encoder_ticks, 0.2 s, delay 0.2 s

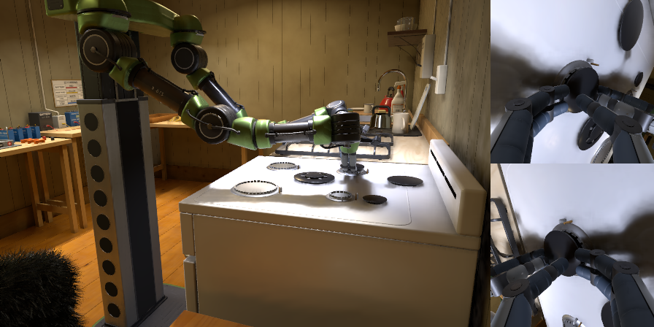R joints -9 51 43 77 -83 96, 734 71 949, -1 61 -79, 0 -79 -61, 8, tips 0 -13 145, 12 12 146, -12 12 146. L joints 10 34 75 75 -84 111, 722 142 951, 22 -57 -79, 28 -74 61, 8, tips 0 13 145, 12 -12 146, -12 -12 146. Torso joints 559. Base. Camera 849 -1049 1205, -38 90 -22, 92 38 -3
1949,2631,2541,2921,1102,3146,8,0,-13,145,12,12,146,-12,12,146,2161,2437,2899,2896,1094,3308,8,0,13,145,12,-12,146,-12,-12,146,559,0,0,2048

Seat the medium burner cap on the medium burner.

1944,2652,2484,2931,1113,3112,0,0,-14,145,12,5,144,-12,6,144,2159,2442,2868,2904,1102,3284,0,0,13,145,12,-4,144,-12,-5,144,559,0,0,2048
